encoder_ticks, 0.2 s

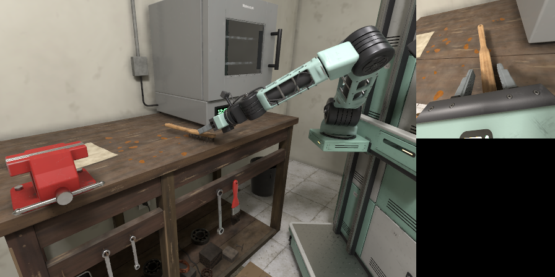R joints -73 50 -64 111 -42 13 -75, 795 -3 827, 73 -46 -51, -53 -85 1, 50. Torso joints 453. Camera 748 852 1090, 4 -94 -33, -100 -4 0
1214,2615,1318,3312,1568,2194,1191,50,453

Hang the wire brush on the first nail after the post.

1401,2500,1488,3217,1669,2272,962,50,452
